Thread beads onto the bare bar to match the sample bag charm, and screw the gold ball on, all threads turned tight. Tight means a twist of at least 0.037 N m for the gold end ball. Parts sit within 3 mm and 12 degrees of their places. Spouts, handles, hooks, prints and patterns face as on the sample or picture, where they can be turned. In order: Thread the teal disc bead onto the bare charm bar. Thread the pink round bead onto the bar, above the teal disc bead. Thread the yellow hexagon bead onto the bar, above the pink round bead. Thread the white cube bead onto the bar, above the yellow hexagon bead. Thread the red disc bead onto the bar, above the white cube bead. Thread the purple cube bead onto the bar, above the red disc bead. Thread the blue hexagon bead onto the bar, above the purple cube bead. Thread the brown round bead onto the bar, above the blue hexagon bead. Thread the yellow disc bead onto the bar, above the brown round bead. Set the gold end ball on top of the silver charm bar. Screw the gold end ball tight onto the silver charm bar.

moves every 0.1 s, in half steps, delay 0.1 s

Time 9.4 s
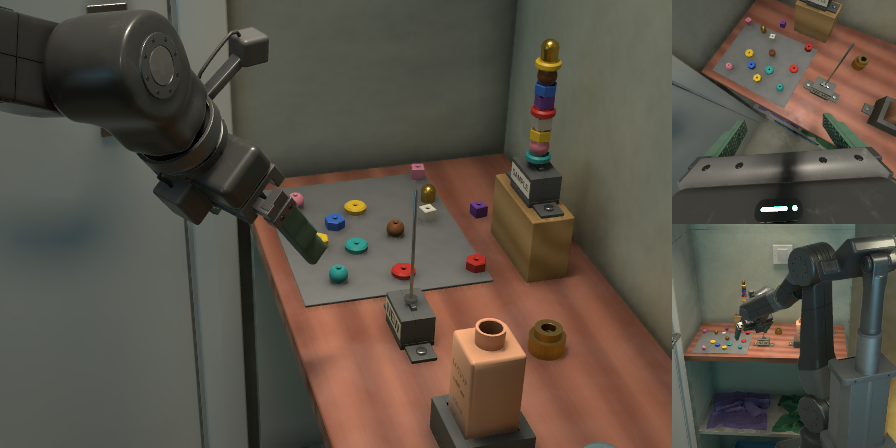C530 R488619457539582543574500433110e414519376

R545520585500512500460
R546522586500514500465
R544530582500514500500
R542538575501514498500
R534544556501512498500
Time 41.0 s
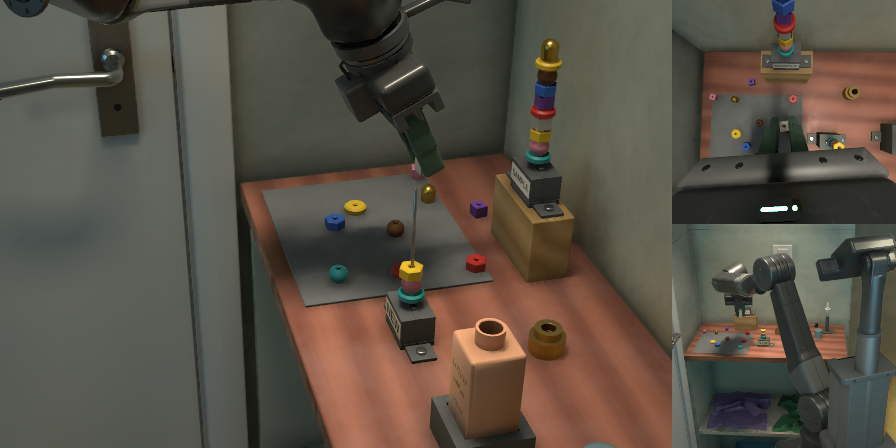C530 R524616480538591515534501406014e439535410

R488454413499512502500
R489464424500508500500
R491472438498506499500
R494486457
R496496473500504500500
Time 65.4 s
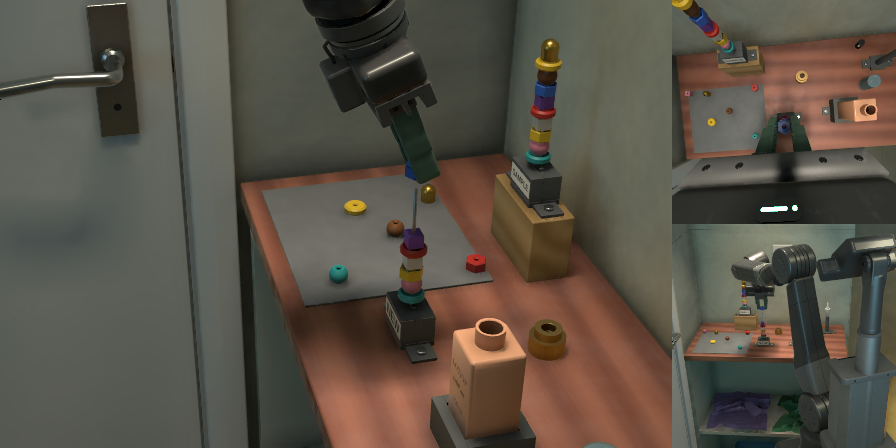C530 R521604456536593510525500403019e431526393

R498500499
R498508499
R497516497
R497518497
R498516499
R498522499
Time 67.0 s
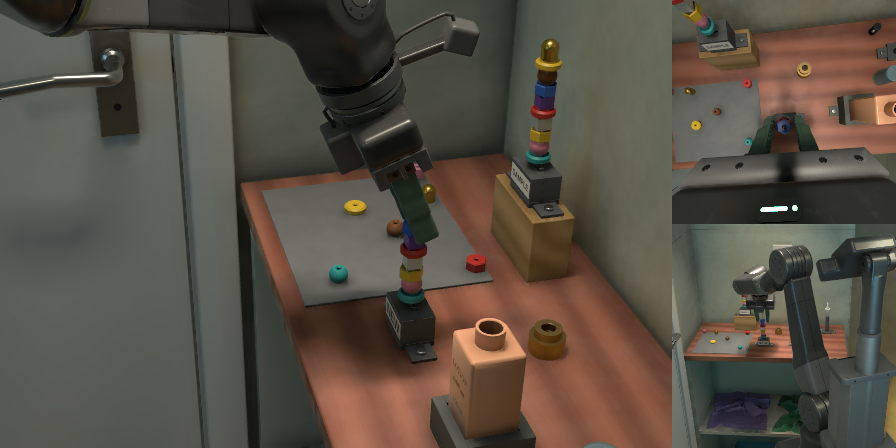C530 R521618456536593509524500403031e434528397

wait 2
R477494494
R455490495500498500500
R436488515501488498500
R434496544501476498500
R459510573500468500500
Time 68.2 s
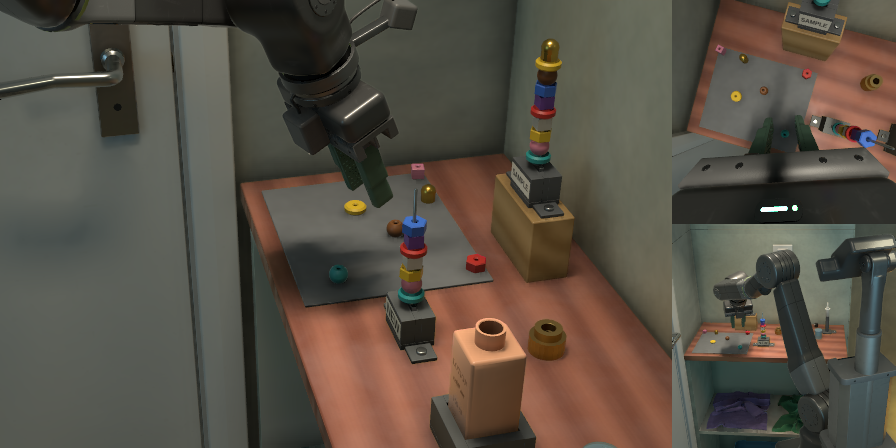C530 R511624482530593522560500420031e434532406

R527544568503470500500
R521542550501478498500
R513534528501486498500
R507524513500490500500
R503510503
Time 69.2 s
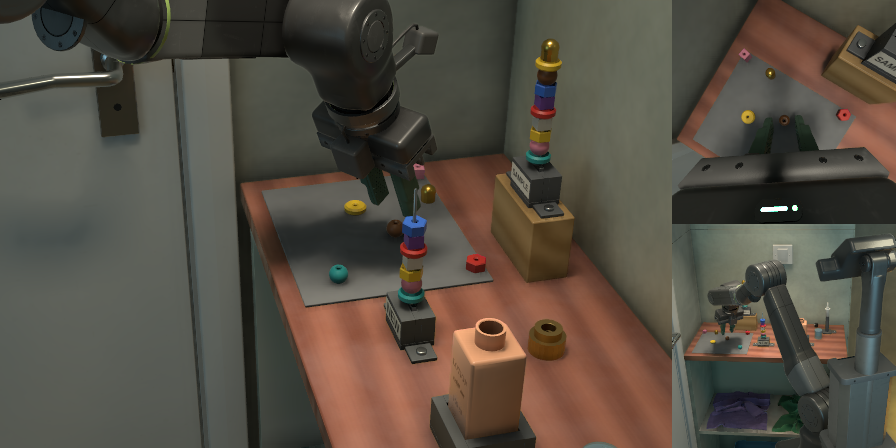C530 R517636497524592530577500436031e444543420

R503522503
R503528503
R503526503
R502520501
R502514501
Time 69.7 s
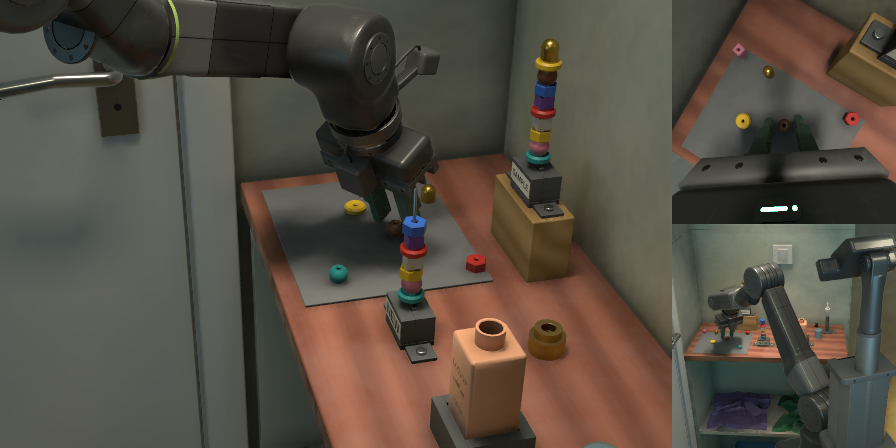C530 R518643499524592530577500436031e445546422

hold
hold
R500498497500500500485
hold
hold
hold
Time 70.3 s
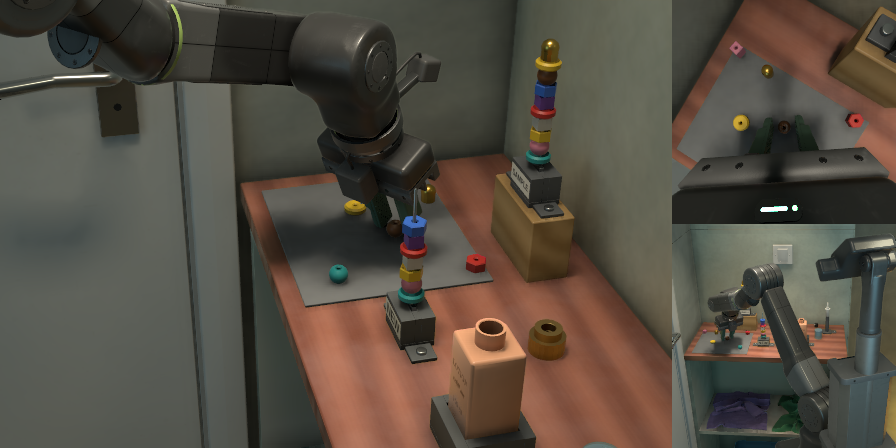C530 R518644499524592530577500436024e446547423

hold
hold
R497480495500500500497
R494458488
R493430477500502500500
R494414462500504500500
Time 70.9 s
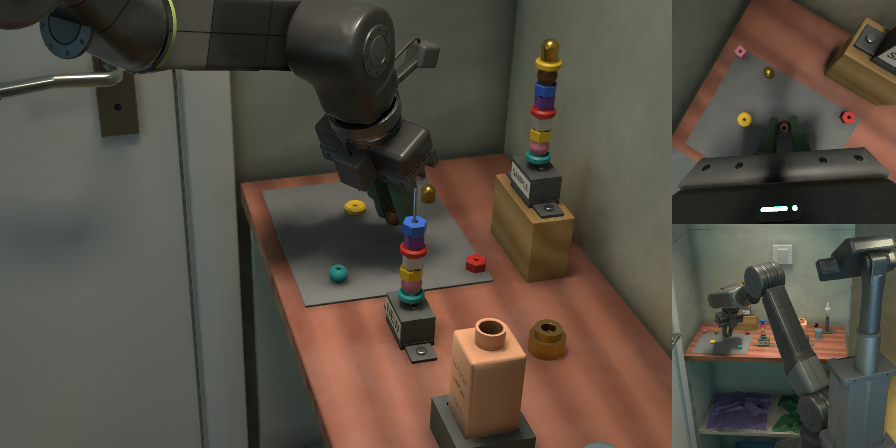C530 R518638497524592530577500436018e445545421

R496408448500506500500
R499414435500506500500
R502422424500506500500
R505430417500506500500
R509436412498506499500
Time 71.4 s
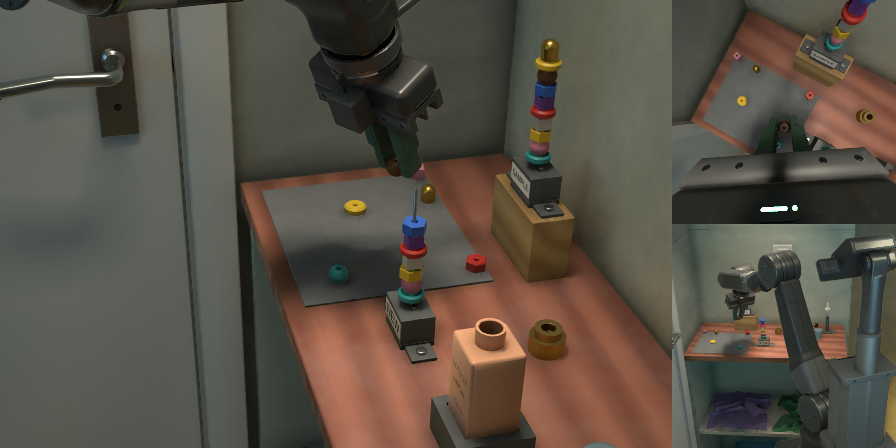C530 R518616481526592529573500432018e438533407

R509444409497506500500
R508458417499506502500
R508472429
R506488448500502500500
R502498468
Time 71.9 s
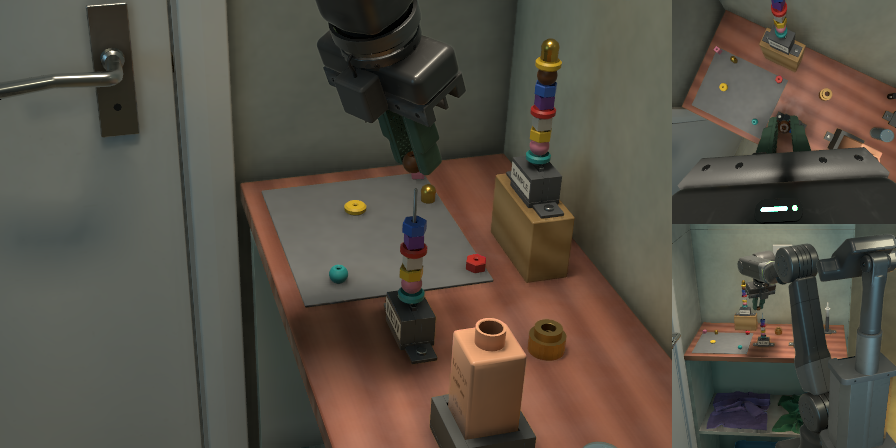C530 R520604459527592527570500429018e432525390

R501502486
hold
R498498499
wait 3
R498504499
R498510499
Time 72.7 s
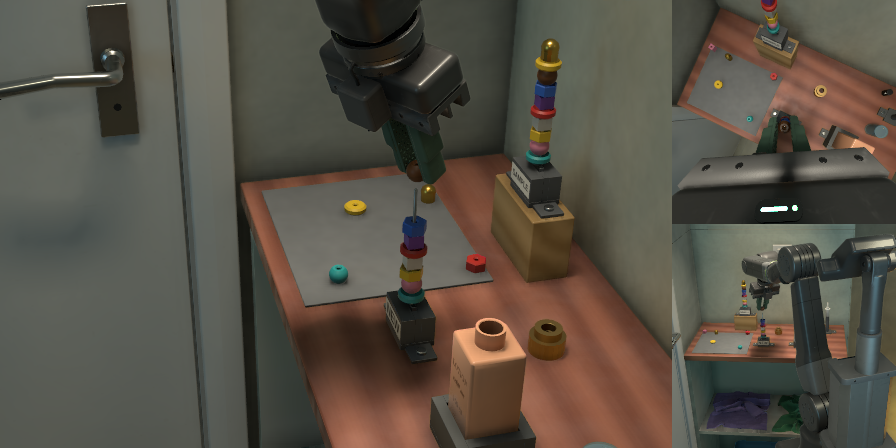C530 R521605457527592527570500429018e432525390

R498514499
R498516499
R498526499
R497536497
R498532499
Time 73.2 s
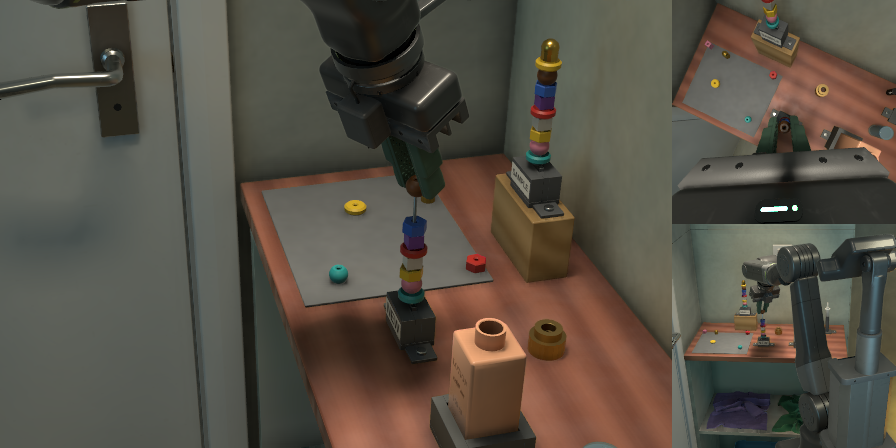C530 R520609457527592527570500429018e433526391

R498522499500500500513
R498510499
hold
hold
hold
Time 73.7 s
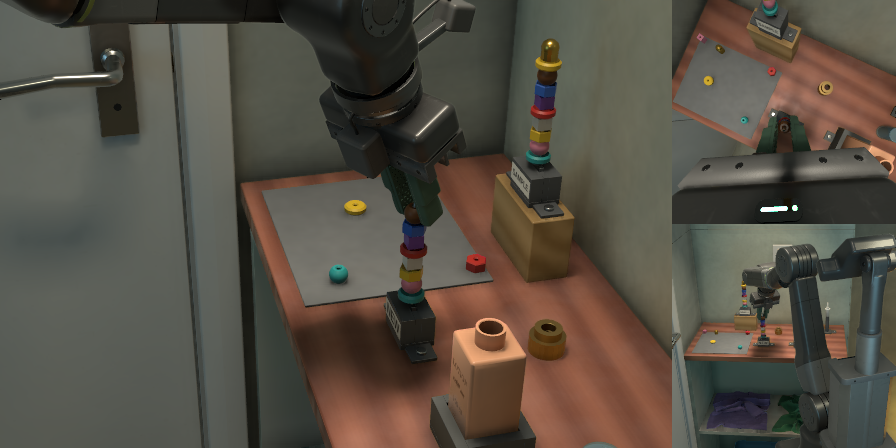C530 R520615457527593527570500429026e434526392

hold
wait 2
R481492485
R462484477500500500505
R443472498
R437472534500498500500
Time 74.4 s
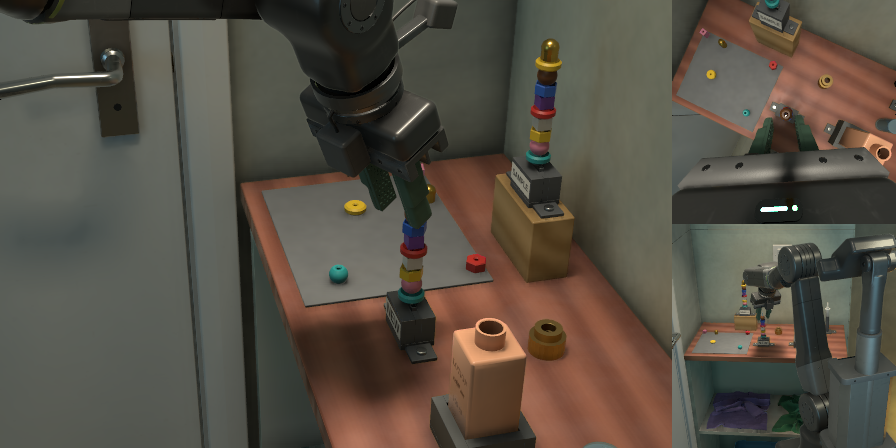C530 R515613455527592527570500429031e431525389

R451488571500496500500
R472508595500494500500
R487526605500494500500
R494534603
R498542598503496500500
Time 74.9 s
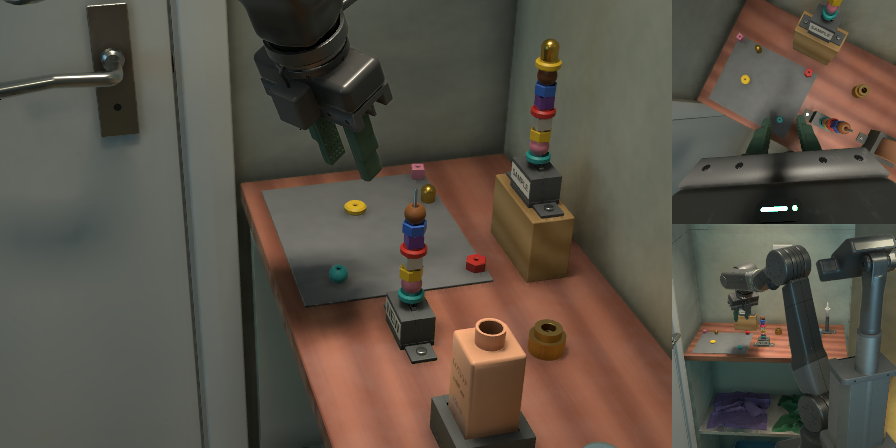C530 R506614477526593527573500431036e429527397

R500548595503494500500
R501554591501494498500
R502558587501494498500
R504558572
R503550557503496500500
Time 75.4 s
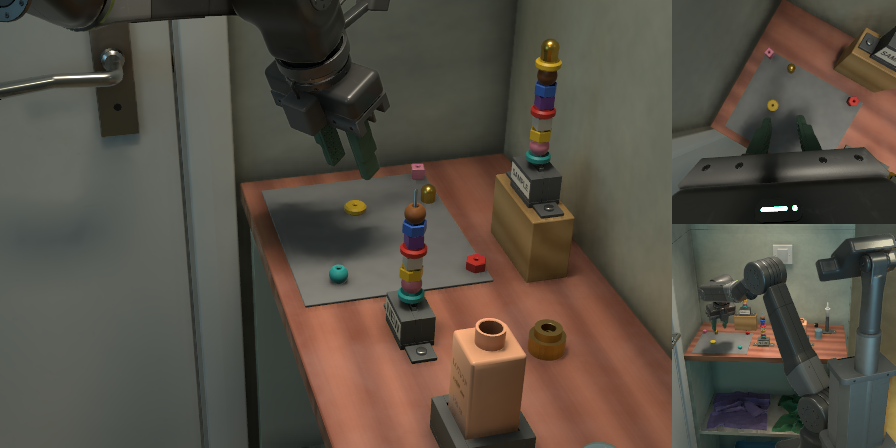C530 R506630504525592529576499435036e437541421

R502538535
R502524517
R501510506
hold
hold
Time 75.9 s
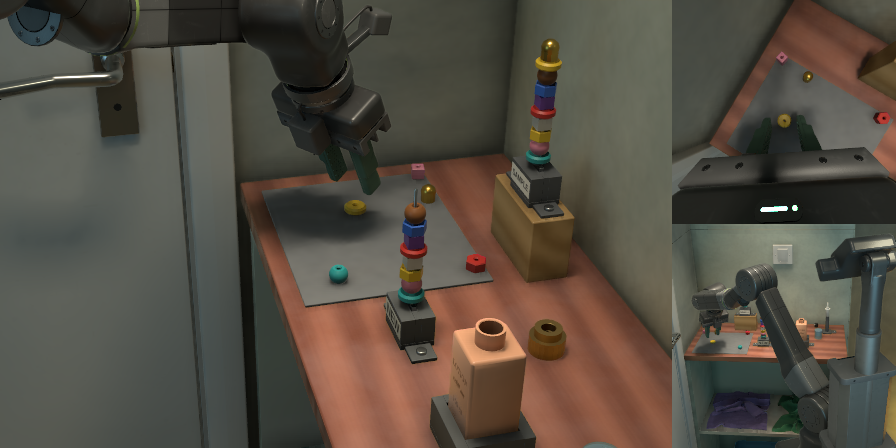C530 R507636510525592530577500436036e439545426

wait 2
R500510500
R502522501
R503528503
R503526503
R504522501
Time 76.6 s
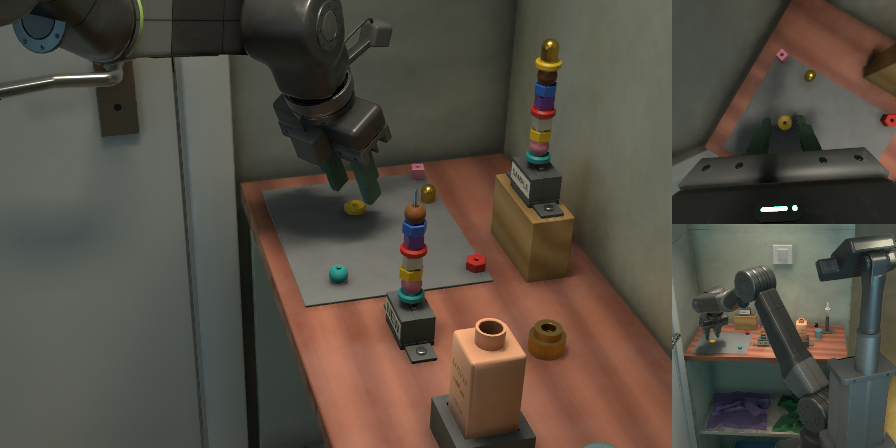C530 R507640510525592530577500436036e440547427

R503514500
R501506498
hold
hold
R500496497500500500485
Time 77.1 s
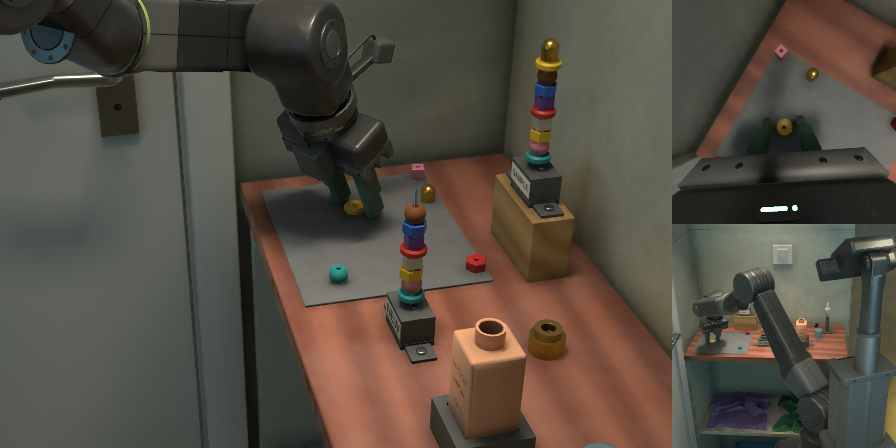C530 R508644511525592530577500436036e441549429

hold
R498498499
hold
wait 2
R501480493500500500497
R503460487
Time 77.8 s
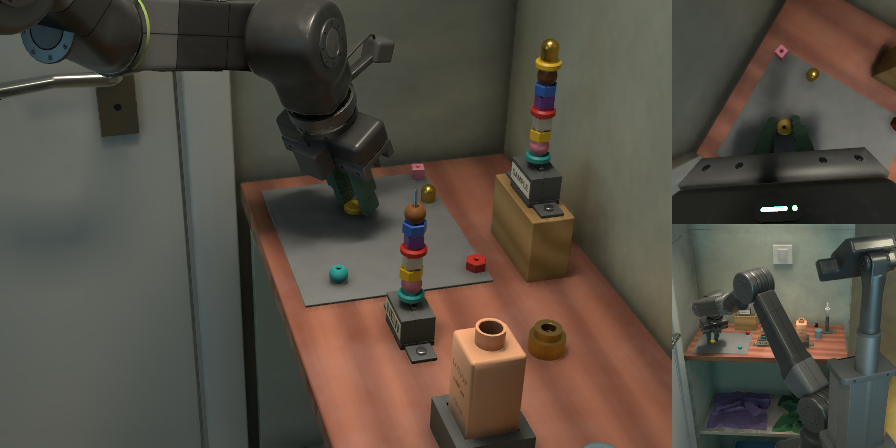C530 R508644511525592530577500436023e441549429

R507438469
R510426449500502500500
R514422432500504500500
R516428423499506502500
R518436417499506502500
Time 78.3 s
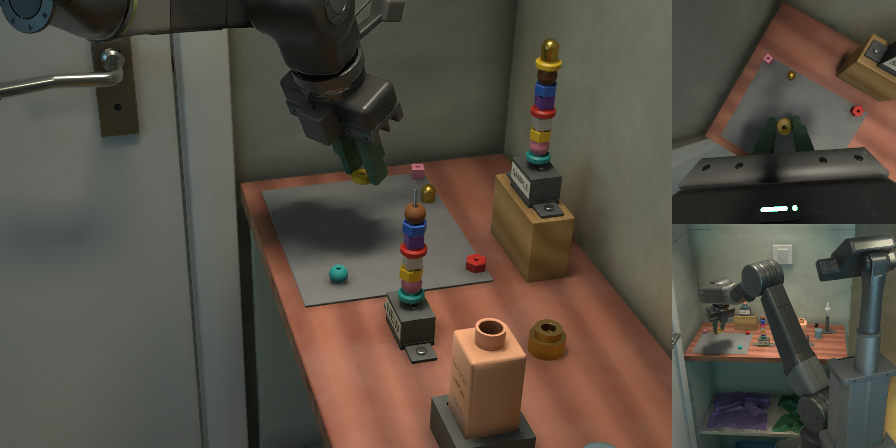C530 R510628501526592530576500435023e438540419

R519440413500506500500
R520442411
R520446411500504500500
R520450408500506500500
R519452410498506499500
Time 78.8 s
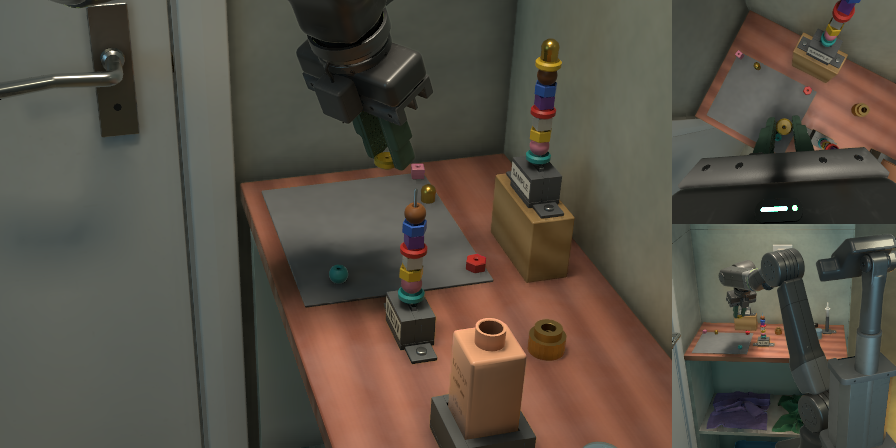C530 R516613478527592529573500431023e435530402

R517460419
R516472433499504502500
R510486452
R504496470
R501500486
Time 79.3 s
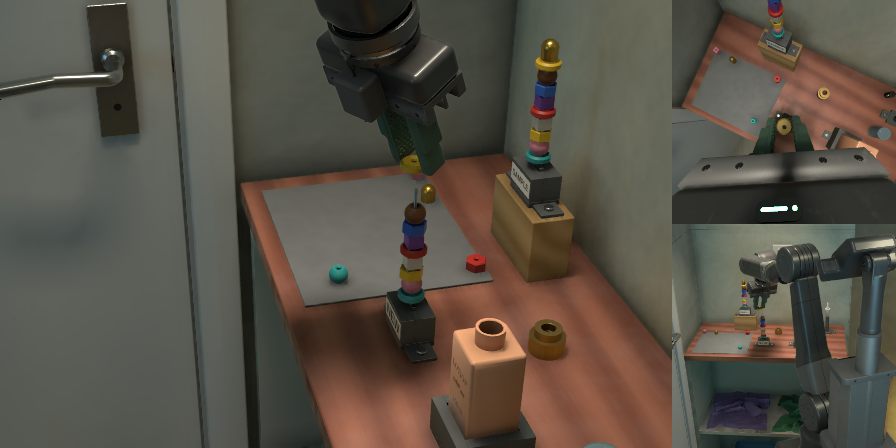C530 R520604458527592527570500429023e432525389

hold
hold
hold
hold
R498508499
R498516499
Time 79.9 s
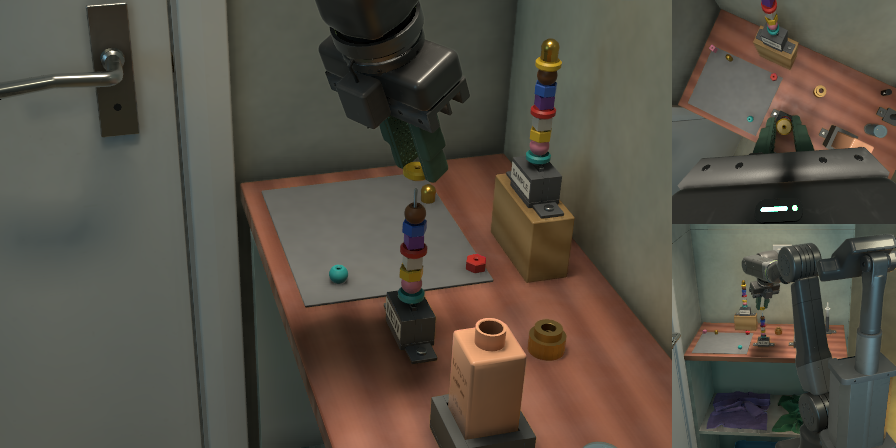C530 R520604457527592527570500429023e432525389

R498518499
R498516499
R498516499
R498518499
R498514499
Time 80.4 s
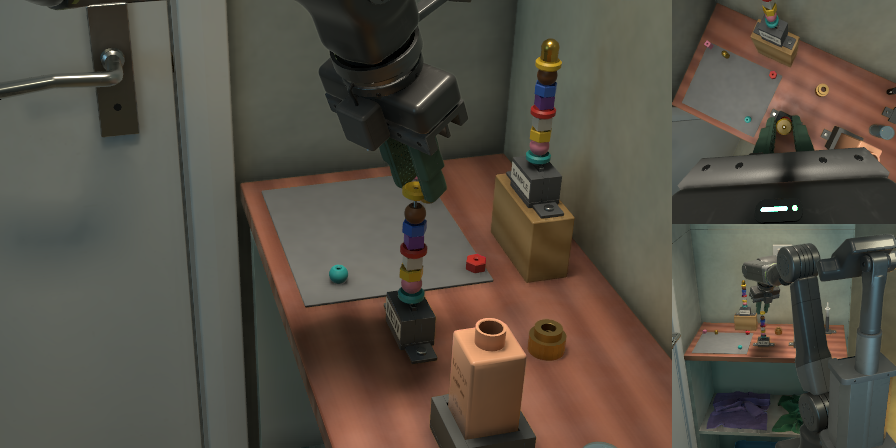C530 R520610457527592527570500429023e433526390

R498508499501500498513
R498504496
R498500496500500500500
R498498499
hold
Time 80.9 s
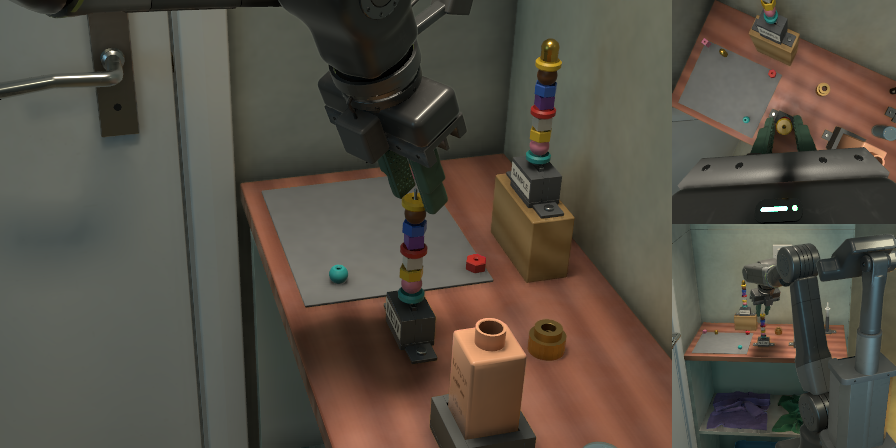C530 R520611457528592527570500429036e433526391

hold
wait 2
R496480505
R495464516500500500492
R497474549
R503498582
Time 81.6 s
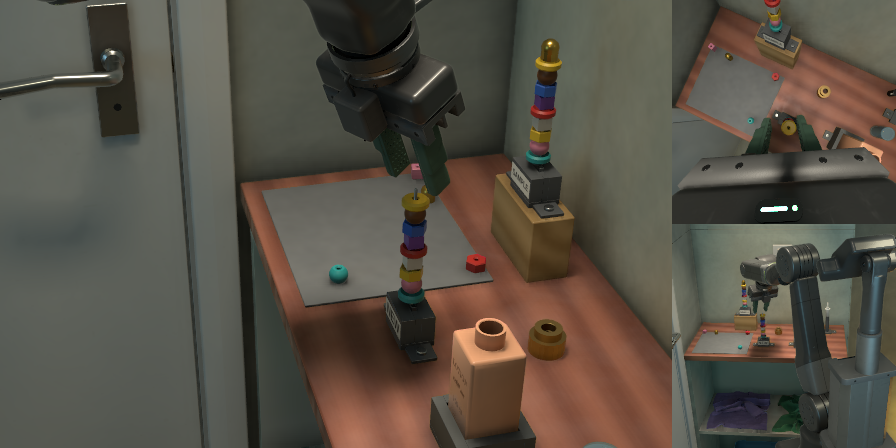C530 R520607460528592527570500429036e432526391

R508518599499498502500
R509530600
R510538596499498502500
R510542593
R511546591500498500500
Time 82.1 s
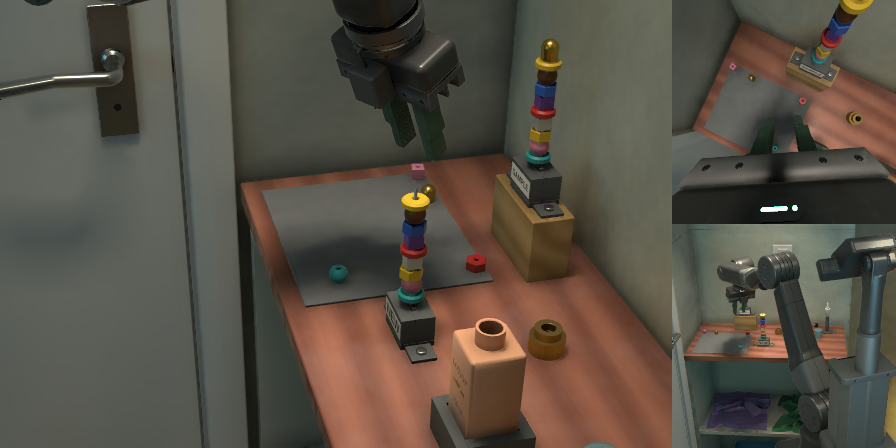C530 R523615489526593525571500429028e442538412

R511548588500496500500
R513552585
R512554581499498502500
R510554567
R510548549
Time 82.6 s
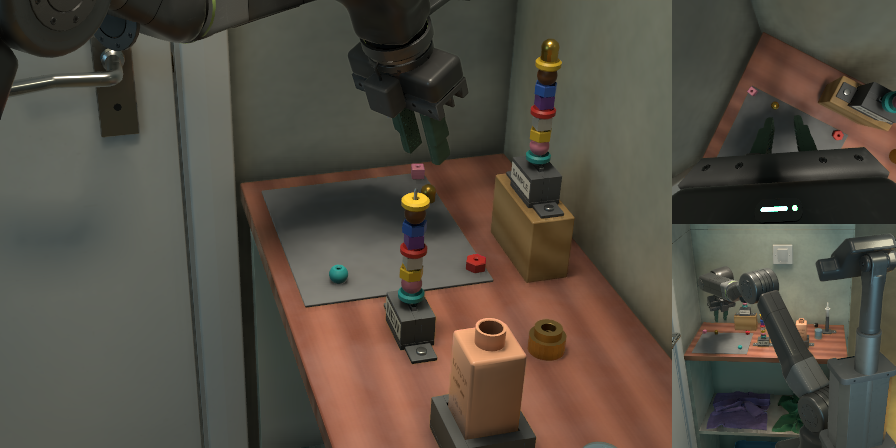C530 R526630512524594524572499431028e450556431

R506536528
R504526514
hold
R501502498
hold
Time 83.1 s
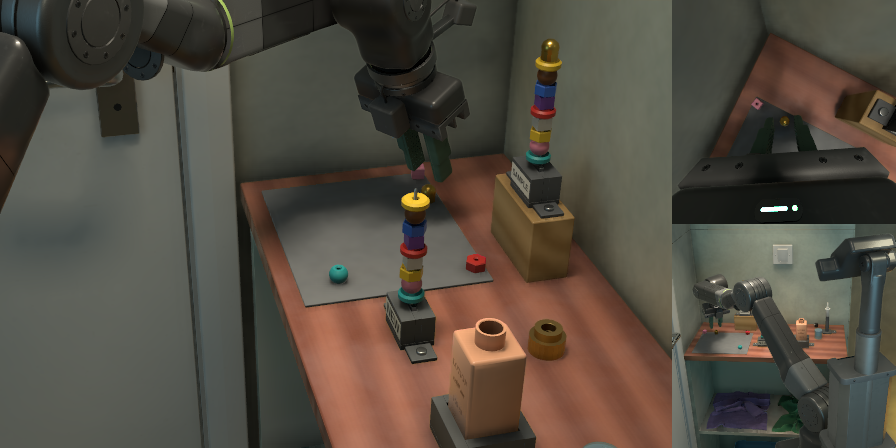C530 R527636516524594525572499431028e452561435

hold
R500510497
R501522498502498501500
R503528503
R503526503
R502522501
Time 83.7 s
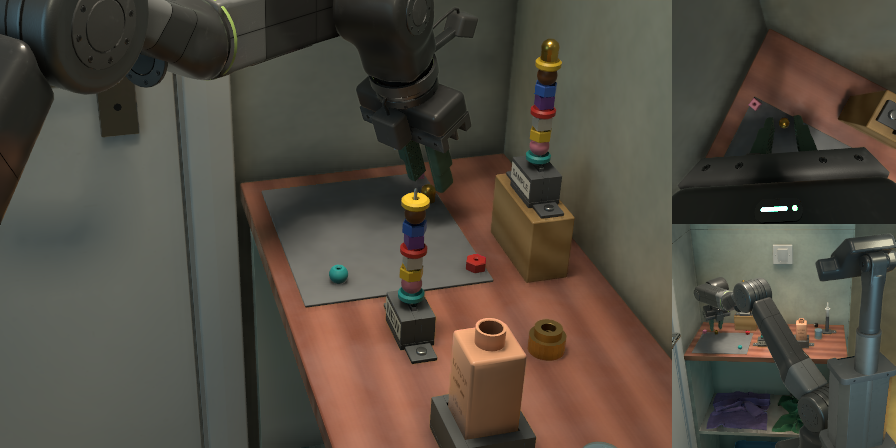C530 R528641517524594526573500432028e453563436

R501514498
R501506498
hold
hold
R498496499500500500485
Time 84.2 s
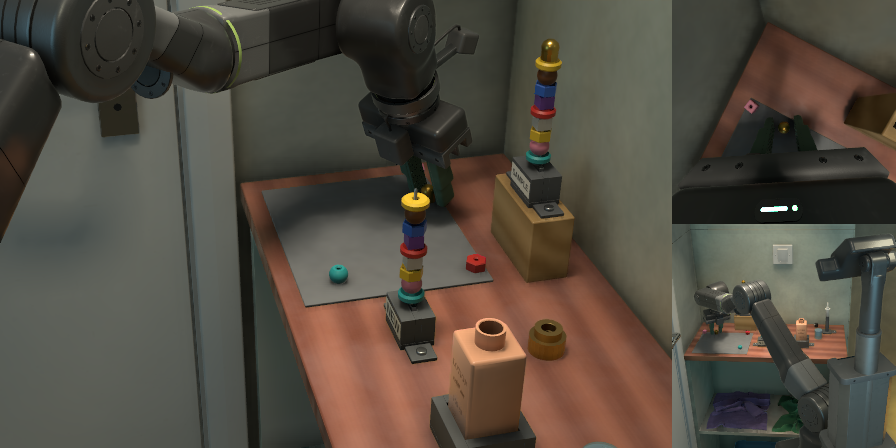C530 R528644517524594526573500432028e453564437

hold
R500498497
hold
hold
hold
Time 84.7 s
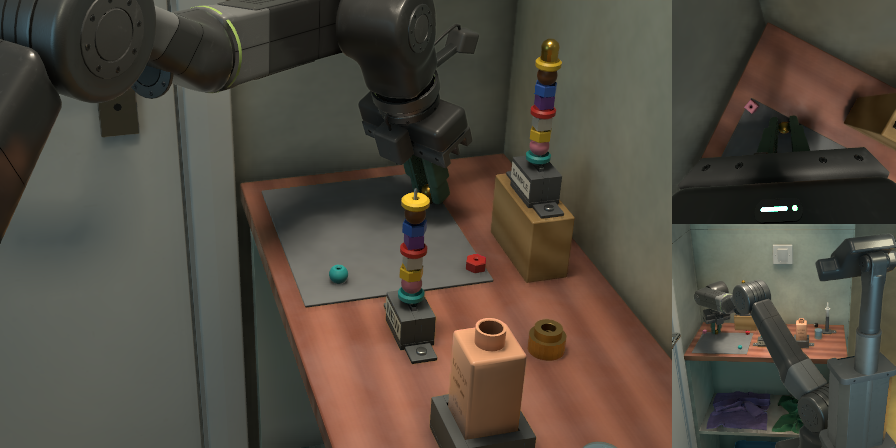C530 R528644517524594525573500432016e453564437

R498498499500500500496
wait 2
R500498497
hold
R500494497
R499478492
R497458485
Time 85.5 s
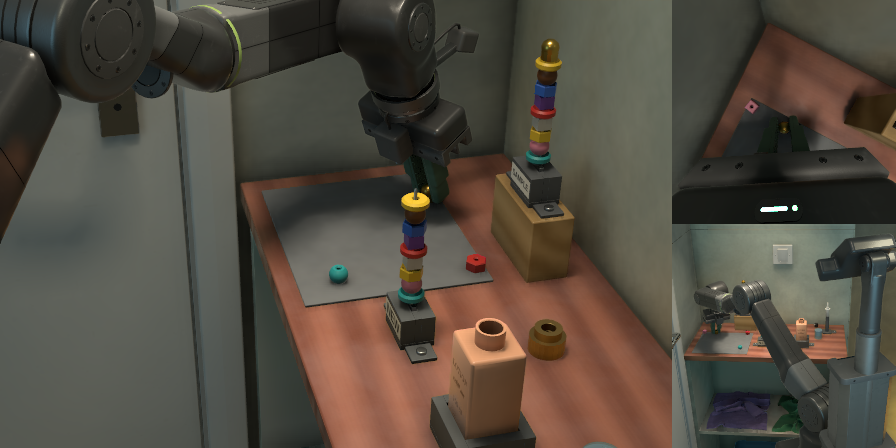C530 R528643517524594525573500432016e453564436

R496438463
R492426443500502500500
R490422423
R488428413500502500500
R488436406
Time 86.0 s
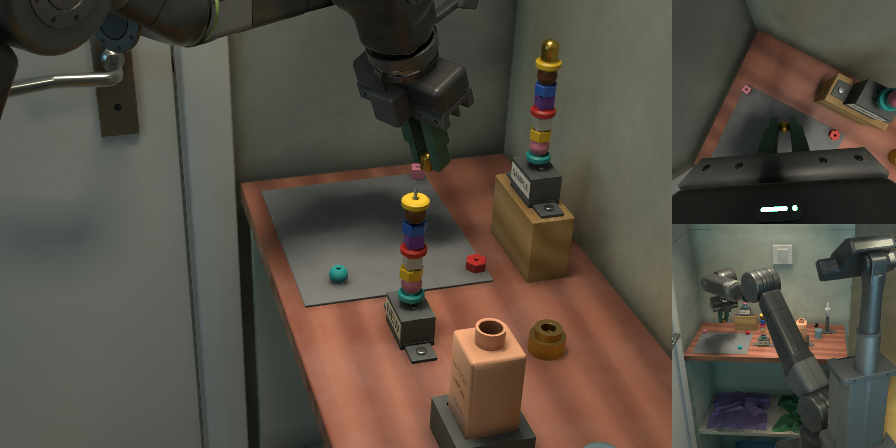C530 R526625501524594526572500431016e448547423

R487442405499502502500
R488446403
R487448402500502500500
R486450399500504500500
R487454402
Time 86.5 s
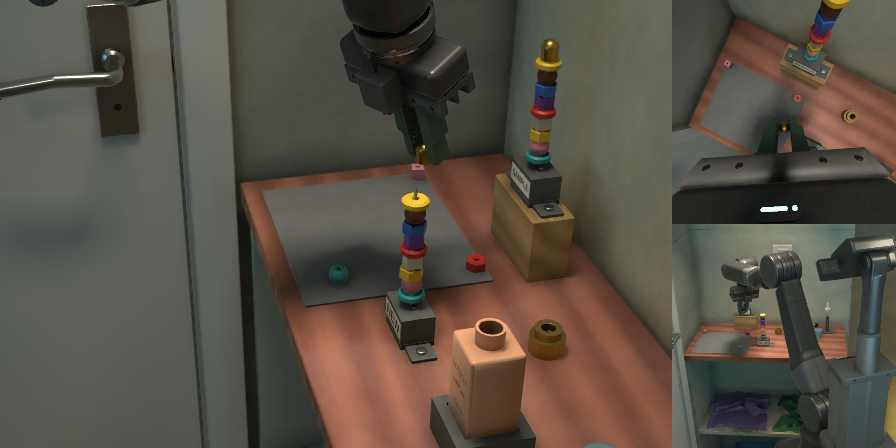C530 R523610475525594525571501429016e439532403

R489462412
R489472424
R491486447
R494496467
R497500485
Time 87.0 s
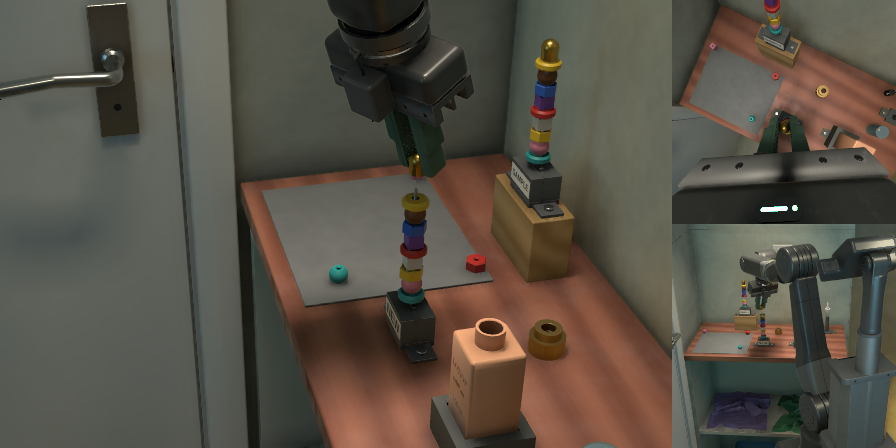C530 R521604458524594525570501429016e434526392

R498500493498502499500
R498500499
R497498500500500500500
hold
hold
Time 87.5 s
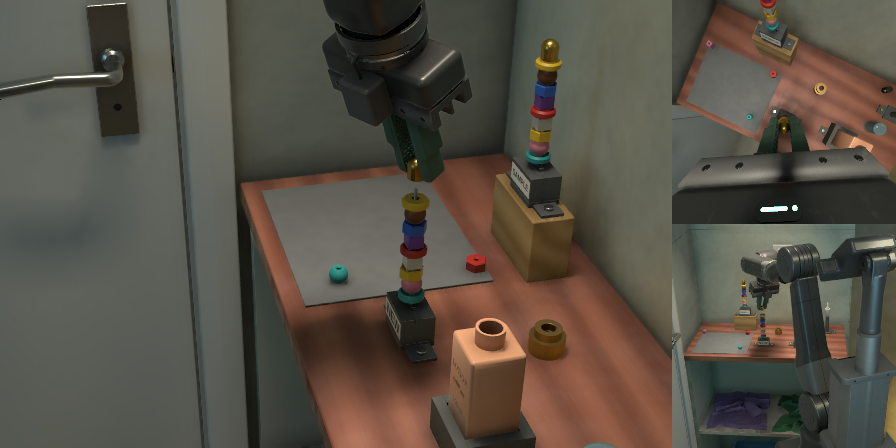C530 R520604457525594524570500429016e433526391

R500502500
R500504500
R498510499
R497512497
R498512499
R498508499
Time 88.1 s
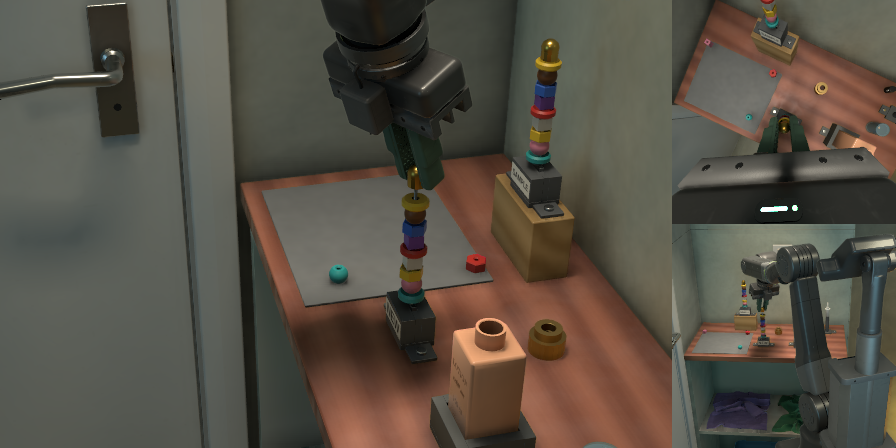C530 R520607457525594524570500429016e433526391

R498506499
R498502499500500500512
hold
hold
hold
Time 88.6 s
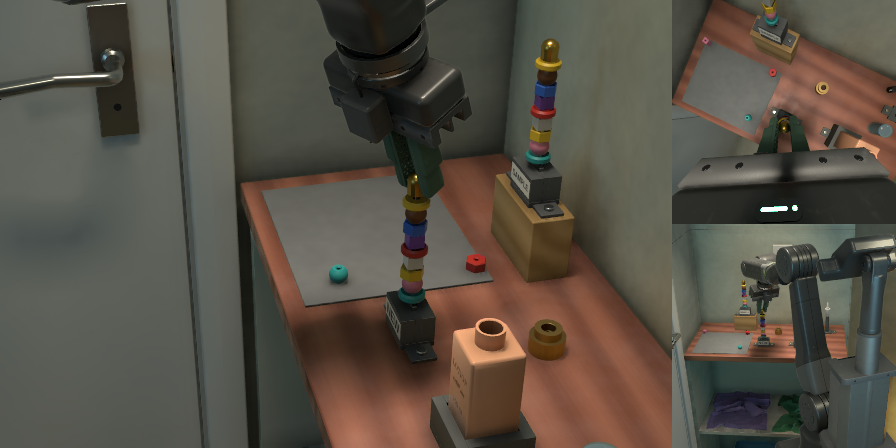C530 R521608457525594524570500429024e434526391

hold
hold
R498498496495500506500
R497498495488500511500
R495500496482500519500
R494500495478500524500
